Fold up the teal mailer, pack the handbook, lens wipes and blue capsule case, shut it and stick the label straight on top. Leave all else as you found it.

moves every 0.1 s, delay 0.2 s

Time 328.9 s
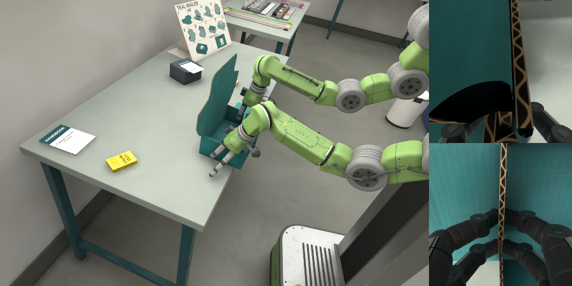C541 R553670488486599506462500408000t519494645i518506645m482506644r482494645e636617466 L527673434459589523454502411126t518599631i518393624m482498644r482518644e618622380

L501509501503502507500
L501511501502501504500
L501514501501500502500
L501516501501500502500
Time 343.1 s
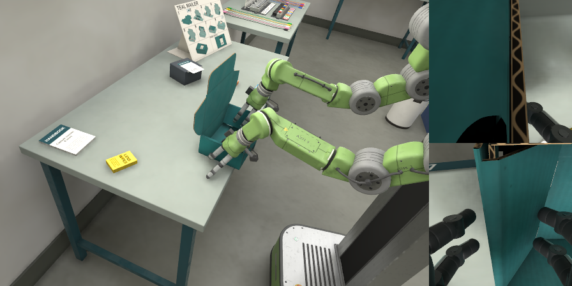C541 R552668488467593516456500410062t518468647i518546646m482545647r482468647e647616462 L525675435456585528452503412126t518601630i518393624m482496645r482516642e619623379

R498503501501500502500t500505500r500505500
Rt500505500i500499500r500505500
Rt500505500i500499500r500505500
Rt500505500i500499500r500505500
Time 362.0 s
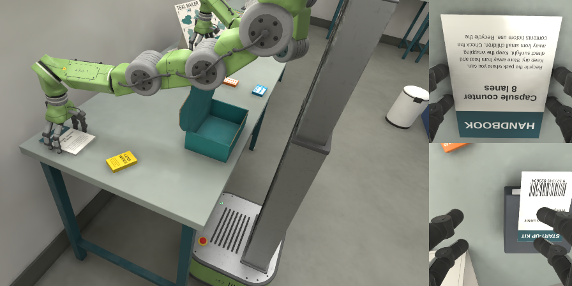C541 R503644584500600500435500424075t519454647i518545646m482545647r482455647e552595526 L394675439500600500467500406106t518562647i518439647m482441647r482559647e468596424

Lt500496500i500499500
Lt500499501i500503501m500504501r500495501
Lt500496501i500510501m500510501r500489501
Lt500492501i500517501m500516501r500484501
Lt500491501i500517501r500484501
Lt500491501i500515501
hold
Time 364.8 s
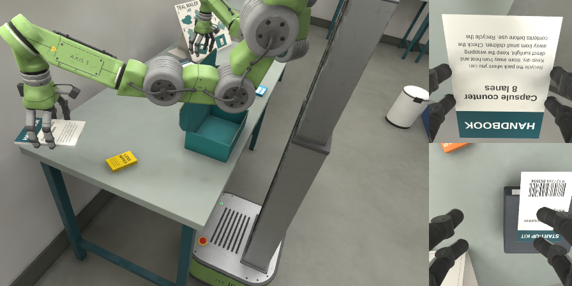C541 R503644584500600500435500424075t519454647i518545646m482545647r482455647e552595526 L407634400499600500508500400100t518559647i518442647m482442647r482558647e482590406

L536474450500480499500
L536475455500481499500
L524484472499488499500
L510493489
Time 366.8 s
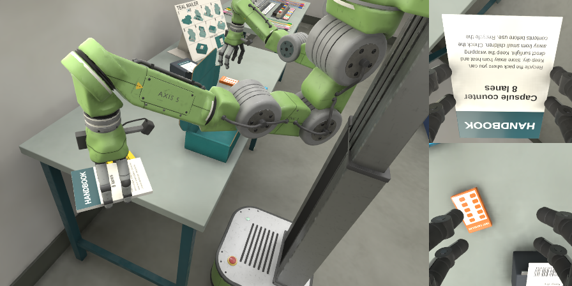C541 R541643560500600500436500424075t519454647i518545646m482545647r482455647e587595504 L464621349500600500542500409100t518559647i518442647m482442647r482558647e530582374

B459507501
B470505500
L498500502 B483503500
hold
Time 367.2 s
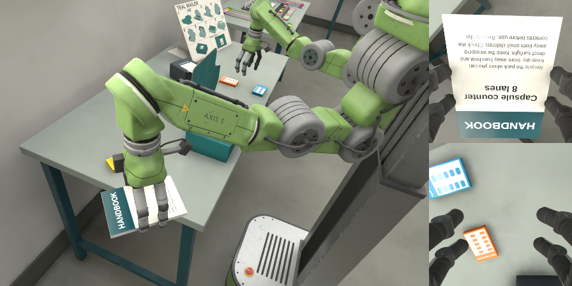C541 R558643549500600500436500423075t519454647i518545646m482545647r482455647e605595493 L481621338500600500543501410100t518559647i518442647m482442647r482558647e549582362

hold
hold
hold
hold
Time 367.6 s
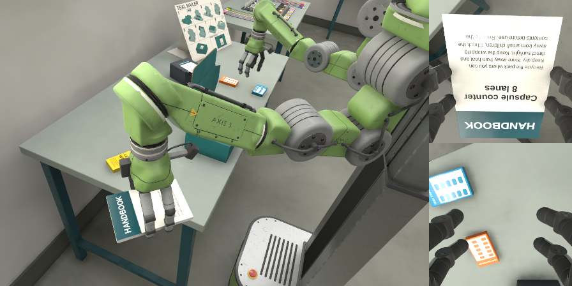C541 R560644548500600500436500423075t519454647i518545646m482545647r482455647e609595490 L483621337500600500543500410100t518559647i518442647m482442647r482558647e553582359

hold
hold
hold
hold
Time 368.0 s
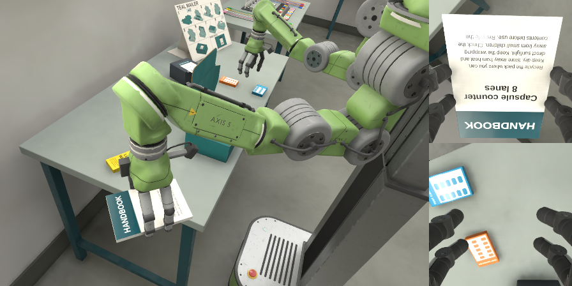C541 R560643548500600500436500423075t519454647i518545646m482545647r482455647e609595490 L483621337500600500543500410100t518559647i518442647m482442647r482558647e553582360

L508505527500497500500e511507512
L517510553500493500500
L526512565500491500500
L529509564500491500500
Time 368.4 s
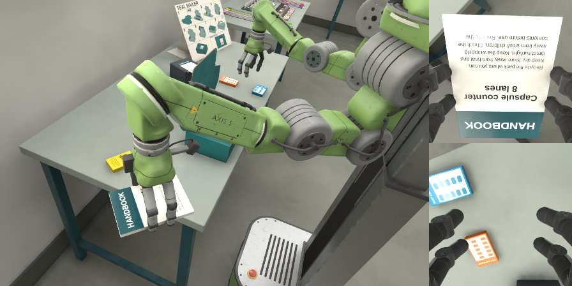C541 R559644548500600500436500423075t519454647i518545646m482545647r482455647e609595490 L484623344500600500545500411100t518559647i518442647m482442647r482558647e554583361

L530512564500490500500
L528514563501489499500
L521515564501488499500
L514515565501488499500
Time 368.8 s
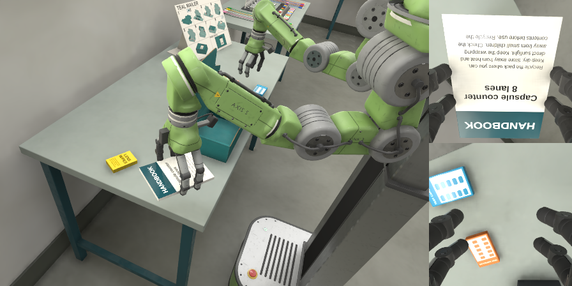C541 R560644548500600500436500423075t519454647i518545646m482545647r482455647e609595490 L496627370499600499557500418100t518559647i518442647m482442647r482558647e567592371

L513516566501488499500
L517516567501488499500
L522515565501488500500
L526515563501487500500
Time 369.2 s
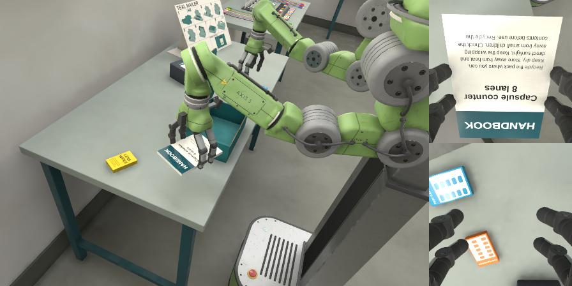C541 R560644548500600500436500423075t519454647i518545646m482545647r482455647e609595490 L502634397500600499570499429100t518559647i518442647m482442647r482558647e573595378

L531516561501487500500
L533515560501488500500
L530515561501488500500
L524514563501488500500
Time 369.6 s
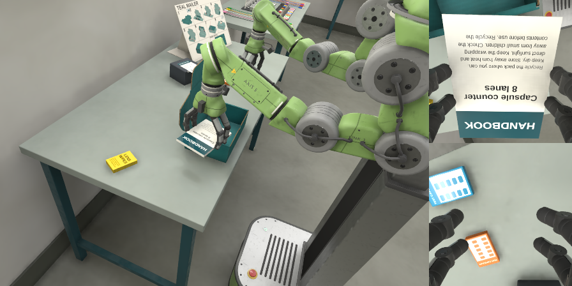C541 R560644548500600500436500423075t519454647i518545646m482545647r482455647e609595490 L513641423500600499582499442100t518559647i518442647m482442647r482558647e576596383

L522513564501489500500
L523513563502490500500
L520516557502491500500
L514520548501493500500
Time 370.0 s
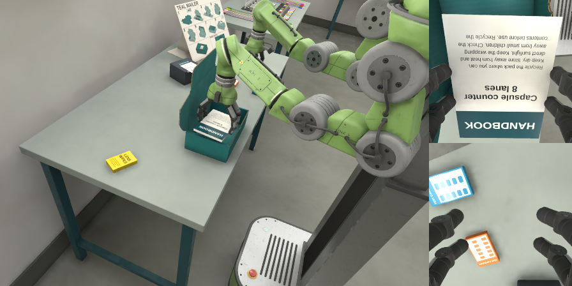C541 R560644548500600500436500423075t519454647i518545646m482545647r482455647e609595490 L523647449500600499590499456100t518559647i518442647m482442647r482558647e575595392

L503528529501496501500
L495536512
L494541502
L496540499
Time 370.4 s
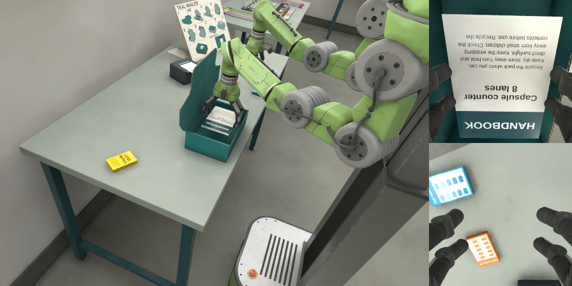C541 R560644549500600500436500423075t519454647i518545646m482545647r482455647e609595490 L527657466500600498593499464100t518559647i518442647m482442647r482558647e572596403

L499533498
L500523499
L500511499
hold
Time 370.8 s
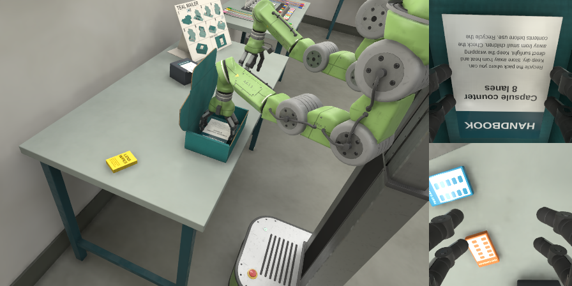C541 R560644548500600500436500423075t519454647i518545646m482545647r482455647e609595490 L526672467500600499593500464100t518559647i518442647m482442647r482558647e571602405

hold
hold
hold
hold
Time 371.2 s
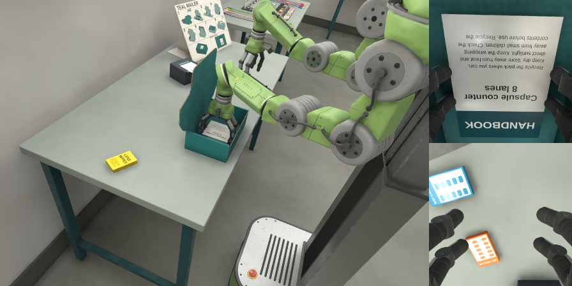C541 R560644548500600500436500423075t519454647i518545646m482545647r482455647e609595490 L526674467500600500593500464100t518559647i518442647m482442647r482558647e571604404

L500500498
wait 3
L500500499t500496500i500508501m500507501r500492501
Lt500501500i500500501m500500501r500500501
Li500499500m500499500r500501500
Lt500501500i500498500m500499500r500501500
Lt500502500i500498500m500498500r500502500
Lt500503500i500497500m500497500r500502500
Lt500503500i500496500m500497500r500503500
Li500496500
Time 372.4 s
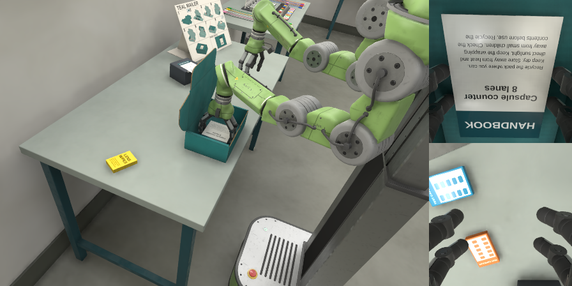C541 R560644548500600500436500423075t519454647i518545646m482545647r482455647e609595490 L525674467500600500593500464105t518561647i518440647m482440647r482561647e571604404

hold
hold
L501488499i500501500m500499500
L501468499
L503450498
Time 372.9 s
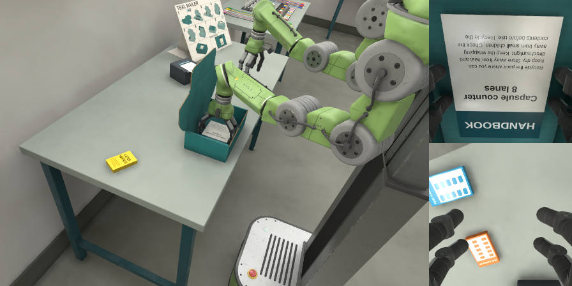C541 R560644548500600500436500423075t519454647i518545646m482545647r482455647e609595490 L525674467500600500593500464113t518564647i518435647m482437647r482564647e571604404

L509443494
L508452479500501499500
L500469456500503499500
L490484439499504499500i500499500
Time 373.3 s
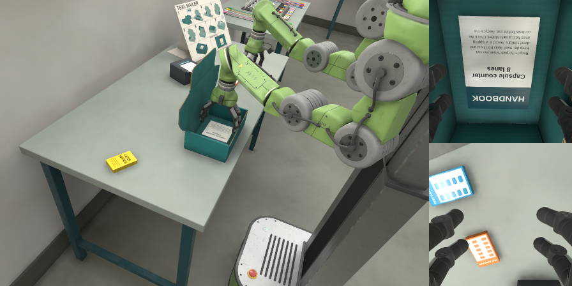C541 R560644548500600500436500423075t519454647i518545646m482545647r482455647e609595490 L527657466499600500593501464111t518564647i518437647m482437647r482564647e573597403

L484490433499505499500
L476492435499506500500
L467492439499506500500
L462492442499507500500
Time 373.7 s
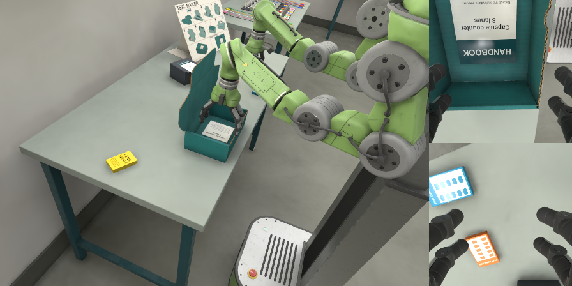C541 R560644548500600500436500423075t519454647i518545646m482545647r482455647e609595490 L524648445500600501591500459112t518564647i518436647m482437647r482564647e578595390

L462491441499507500500
L459492447499506500500
L450493458499505500500
L441495471499505501500
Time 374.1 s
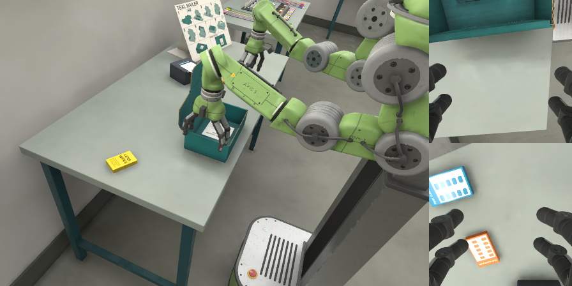C541 R560644548500600500436500423075t519454647i518545646m482545647r482455647e609595490 L510645421501600501587500450112t518564647i518436647m482437647r482564647e576596383

L435495478499504501500
L434495479500503501500
L434495477500503501500
L449495480500503502500
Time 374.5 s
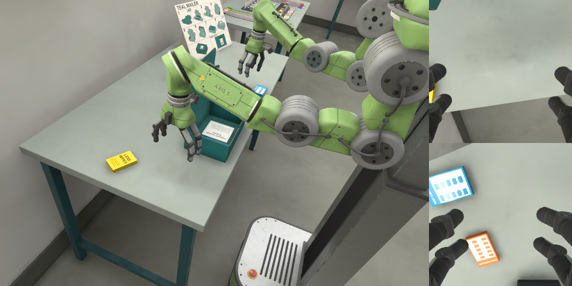C541 R560644548500600500436500423075t519454647i518545646m482545647r482455647e609595490 L487643407501600500583499445112t518564647i518436647m482437647r482564647e558593384

L474496489
hold
Le495523501
hold
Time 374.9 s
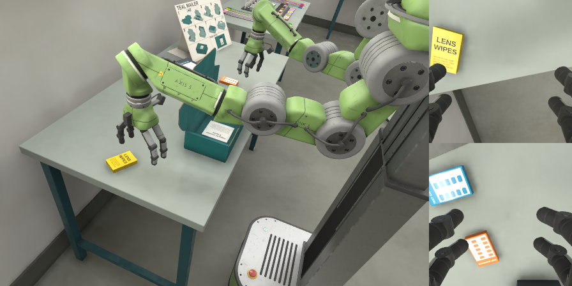C541 R560644548500600500436500423075t519454647i518545646m482545647r482455647e609595490 L466642400501600500581499442112t518564647i518436647m482437647r482564647e541588384

hold
hold
L499501500
hold
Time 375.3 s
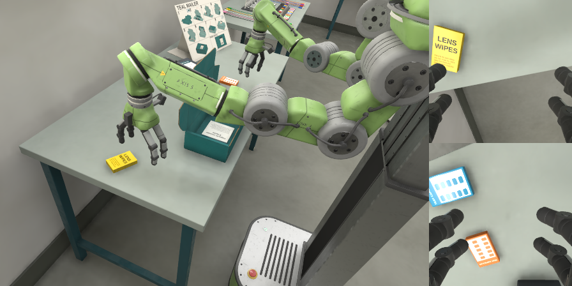C541 R560644548500600500436500423075t519454647i518545646m482545647r482455647e609595490 L466641400500600500581500442112t518564647i518436647m482437647r482564647e541589384

hold
hold
L501499500 B503497500
B513490500
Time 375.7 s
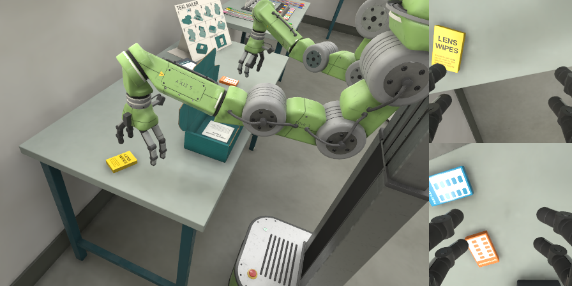C541 R560644548500600500436500423075t519454647i518545646m482545647r482455647e609595490 L466642401500600500581500442112t518564647i518436647m482437647r482564647e541589384

B525481500
B532476499
B530477499
B521485499
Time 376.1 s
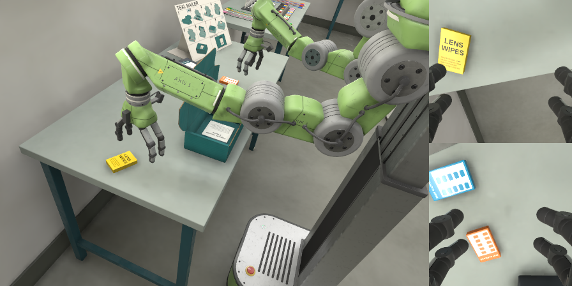C541 R558642552499600501436500423075t519454647i518545646m482545647r482455647e606595496 L464641404500600501581501442112t518564647i518436647m482437647r482564647e538589390

hold
hold
hold
hold
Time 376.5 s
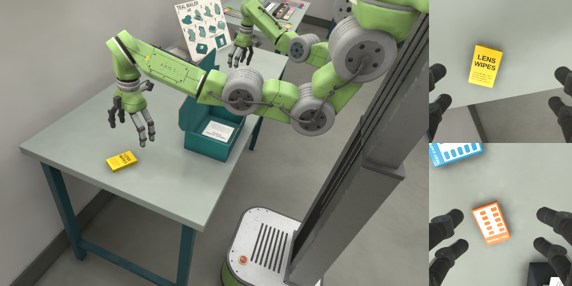C541 R550646566501600498436499424075t519454647i518545646m482545647r482455647e600595505 L455642419501600499581499441112t518564647i518436647m482437647r482564647e532589400

hold
hold
hold
hold
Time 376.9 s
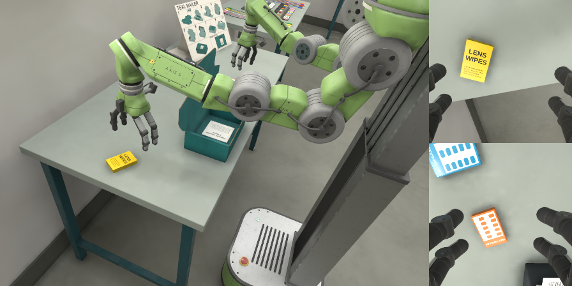C541 R552643561500600500436500424075t519454647i518545646m482545647r482455647e601595504 L458641414500600501581501442112t518564647i518436647m482437647r482564647e532589399

hold
hold
L488515508500514500500t500498500i500501500m500501500r500498500
L476529518500526500500t500492500i500507500m500507500r500493500
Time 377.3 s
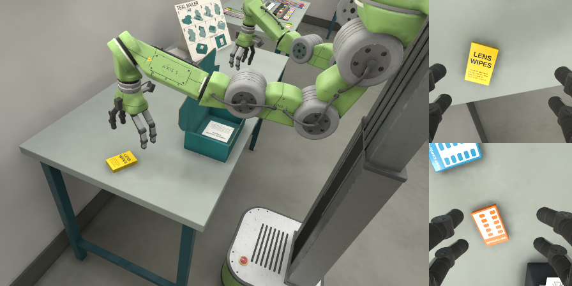C541 R551644563500600499436500424075t519454647i518545646m482545647r482455647e601595505 L457642416500600500581500441112t518564647i518436647m482437647r482564647e532589399

L479524516500521500500t500488500i500511500m500511500r500488500
L491509506500509501500i500511500m500511500r500488500
Lt500494500i500511500m500511500r500488500
Lt500496500i500509500m500504500r500495500
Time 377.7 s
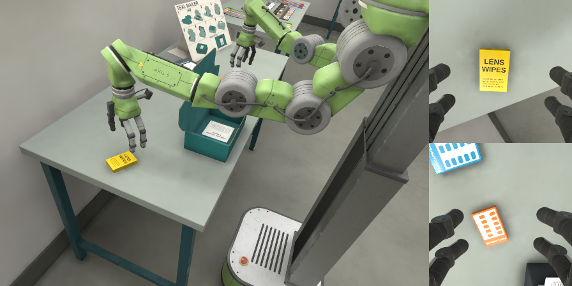C541 R551644563500600500436500424075t519454647i518545646m482545647r482455647e600595505 L451650420501600500565499424098t518556647i518442647m482443647r482557647e525590402

Lt500496500i500504500m500504500r500495500
Lt500499500m500501500r500499500
L500500500t500496500i500514499m500515499r500485499
Lt500501500i500502500m500502500r500499500
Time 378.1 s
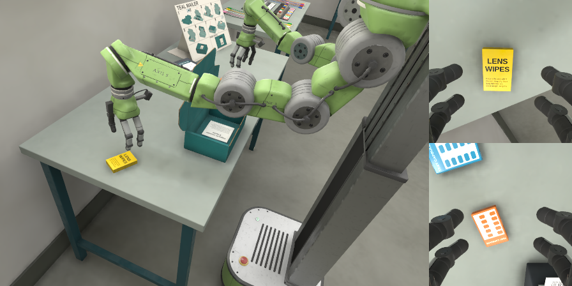C541 R552643563500600500436500424075t519454647i518545646m482545647r482455647e601595505 L450649420500600500564500423080t518549647i518453647m482451647r482547647e526590402

L501499500t500498500i500503500m500503500r500498500
Lt500498500i500495500m500496500r500506500
hold
L502499499
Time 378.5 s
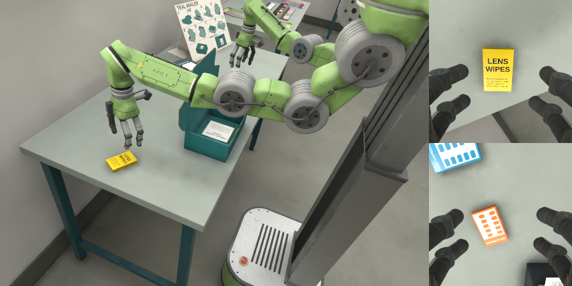C541 R551644563500600500436500424075t519454647i518545646m482545647r482455647e600595505 L450650421500600500564500423074t518548647i518458647m482458647r482541647e526590402

L498512496
L490534492m500499500
L488548490
L491548493
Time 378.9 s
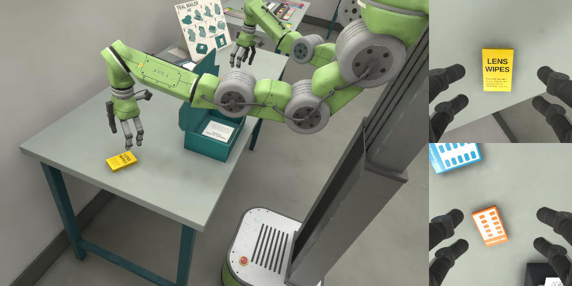C541 R552644563500600500436500424075t519454647i518545646m482545647r482455647e601595505 L450651420500600500564500423074t518545647i518455647m482456647r482545646e525591402

L497539496
L500528498
L501517500
L502507500
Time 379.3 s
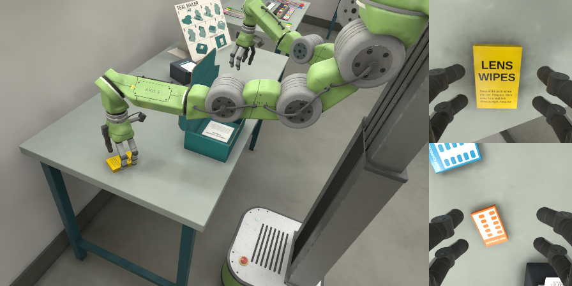C541 R551644563500600500436500424075t519454647i518545646m482545647r482455647e601595505 L446670417501600500564499423074t518545647i518455647m482455647r482545646e521595401

hold
hold
L500499500
hold
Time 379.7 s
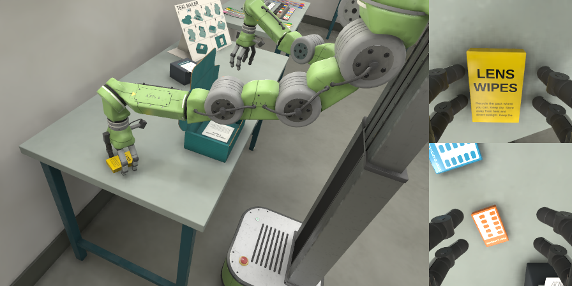C541 R552644563500600500436500424075t519454647i518545646m482545647r482455647e601595505 L446675417500600500564500423074t518545647i518455647m482455647r482545646e521596401

hold
Lt500495500i500505500m500505500r500495500
hold
Lt500495500i500505500m500505500r500495500
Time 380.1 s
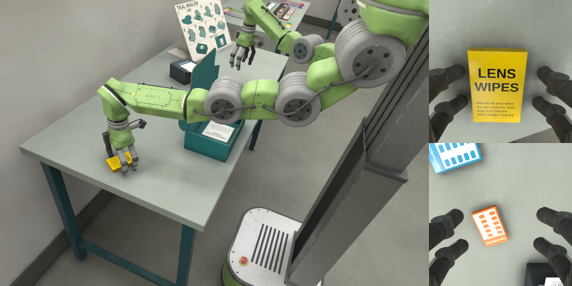C541 R551644563500600500436500424075t519454647i518545646m482545647r482455647e601595505 L446675417500600500564500423074t518545647i518455647m482455647r482545646e520596401

Lt500495500i500505500m500505500r500495500
Lt500495500i500505500m500505500r500495500
Lt500495500i500505500m500505500r500495500
Lt500495500i500505500m500505500r500495500
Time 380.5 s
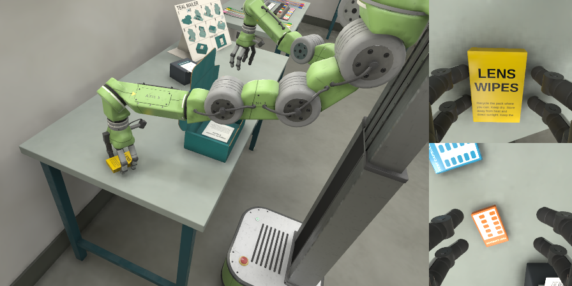C541 R551644563500600500436500424075t519454647i518545646m482545647r482455647e601595505 L446675417500600500564500423060t518538647i518462647m482462647r482538646e520596401

Lt500495500i500505500m500505500r500495500
Lt500499500i500501500m500501500r500495500
Lt500497499i500504499m500504499
Lt500493498i500510498m500510498r500491498
Lt500489498i500516497m500516497r500487497
Lt500490498i500515497m500515497r500487497
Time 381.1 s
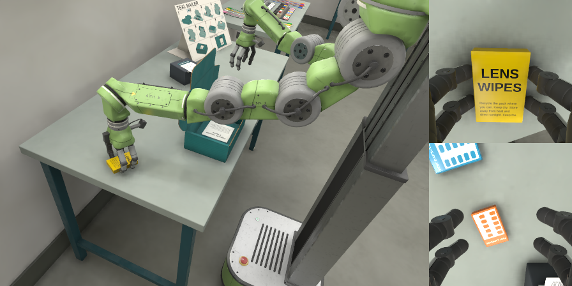C541 R551644563500600500436500424075t519454647i518545646m482545647r482455647e601595505 L446675417500600500564500423052t518534647i518465647m482465647r482534647e520596401

hold
hold
Lm500513497
hold
L501498500
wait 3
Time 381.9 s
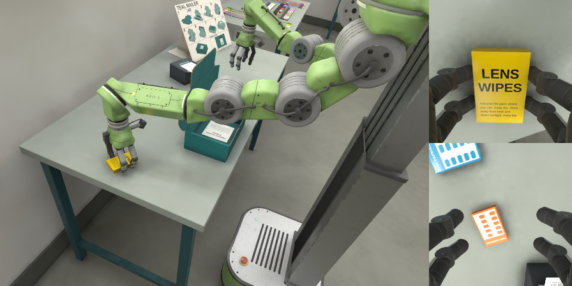C541 R551644563500600500436500424075t519454647i518545646m482545647r482455647e601595505 L446675417500600500564500423050t518532647i518467646m482467646r482533646e520596401

L501480499
L501460499
L501447499
L505448499500501499500
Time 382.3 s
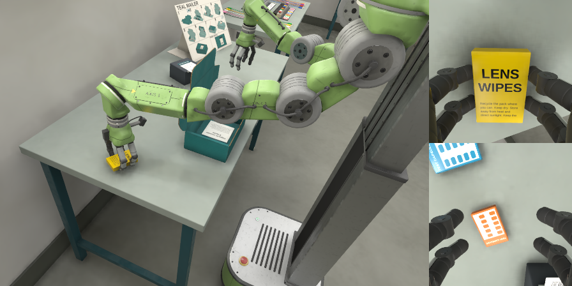C541 R551644563500600500436500424075t519454647i518545646m482545647r482455647e601595505 L446670417499600500564500423050t518532647i518467646m482467646r482533646e521596401

L522460495500508499500
L541475491500517499500e534515492
L556489487500523499500t500490498m500505499
L560495486500525499500
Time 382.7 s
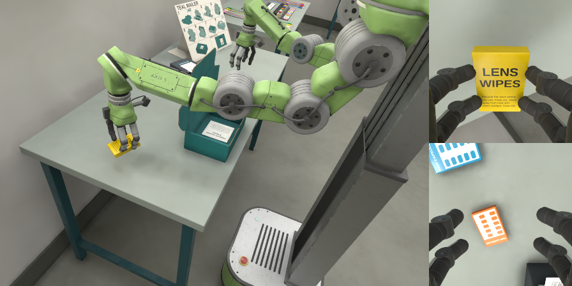C541 R551644563500600500436500424075t519454647i518545646m482545647r482455647e601595505 L451652416499600500558500418050t518532647i518467646m482472645r482528645e525591400

L563499486500525498500
L559499487500524498500
L538500491500516499500
L515500496
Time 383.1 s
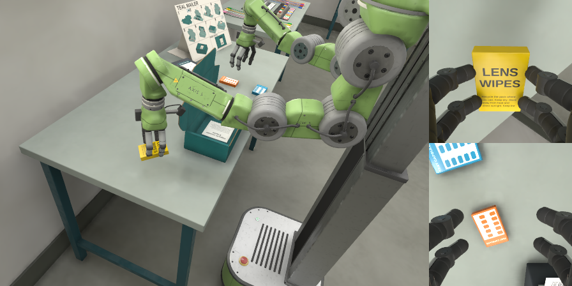C541 R552643563500600500436500424075t519454647i518545646m482545647r482455647e600595505 L476649411499600500526500404050t518532647i518467646m482472645r482528645e547601396

hold
hold
L501500499500500499500
hold
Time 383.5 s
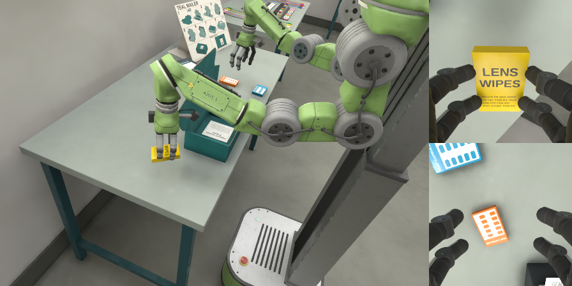C541 R551644563500600500436500424075t519454647i518545646m482545647r482455647e600595505 L482649409499600500517500401050t518532647i518467646m482472645r482528645e556603394

L502499499 B497498500
B486495500
B470489500
B456485500
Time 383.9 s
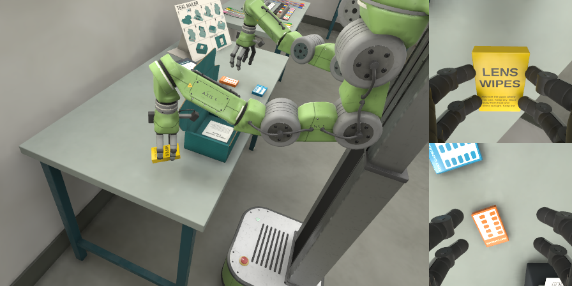C541 R552644563500600500436500424075t519454647i518545646m482545647r482455647e601595505 L482650409500600500517500401050t518532647i518467646m482472645r482528645e556603394

B449482500
B448482500
B455484500
B467489500
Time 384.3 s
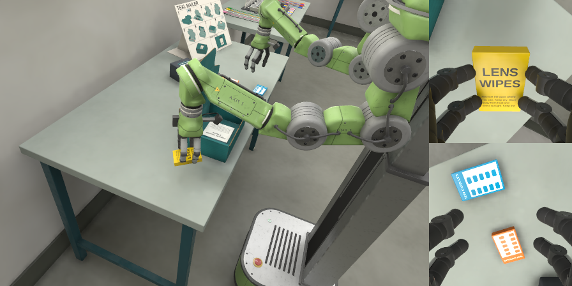C541 R572643562500600500436500424075t519454647i518545646m482545647r482455647e618595503 L502649408500600500517500401050t518532647i518467646m482472645r482528645e574603393

B484494500
hold
hold
hold
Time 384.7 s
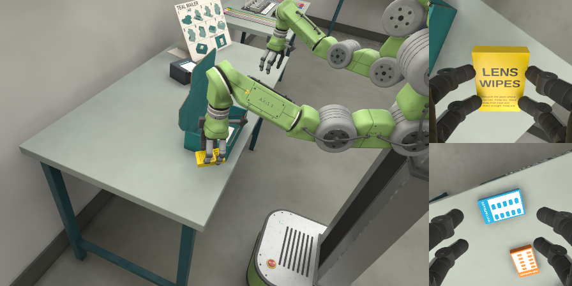C541 R586643561499600500436499424075t519454647i518545646m482545647r482455647e633595503 L516649408499600500517500401050t518532647i518467646m482472645r482528645e588603392

hold
hold
hold
hold
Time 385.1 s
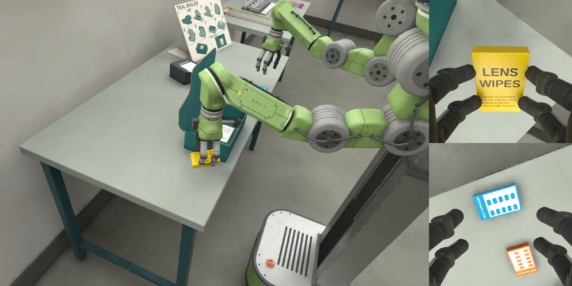C541 R583644561500600500436500423075t519454647i518545646m482545647r482455647e632595504 L513650408500600500517500401050t518532647i518467646m482472645r482528645e588603392

hold
hold
hold
L502500526500506500500m500504500r500492498
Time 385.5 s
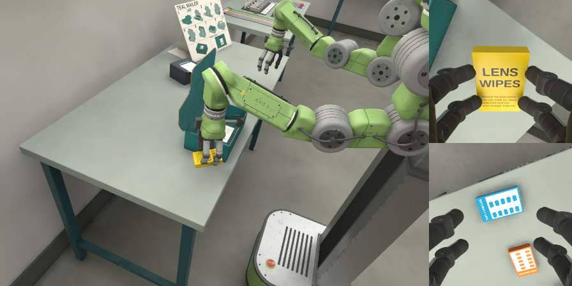C541 R584644561500600500436500424075t519454647i518545646m482545647r482455647e632595504 L514650408500600500517500401050t518532647i518467646m482472645r482528645e588603392

L503500554500513501500
L505499568500516501500
L508499569500515500500
L513500568500515500500
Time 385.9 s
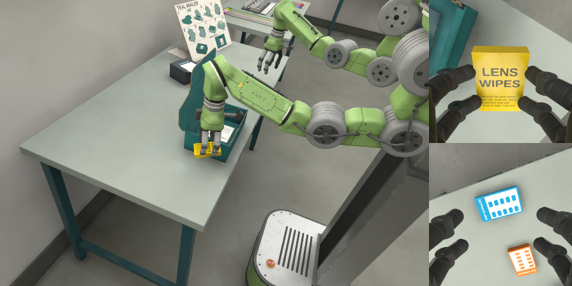C541 R584643561500600500436500424075t519454647i518545646m482545647r482455647e632595503 L514650422500600500505500400050t518532647i518467646m482472646r482528645e586602396

L517500566501515500500
L523500563501514500500
L526500562501514500500
Re499499501 L528500560501514500500e501499528
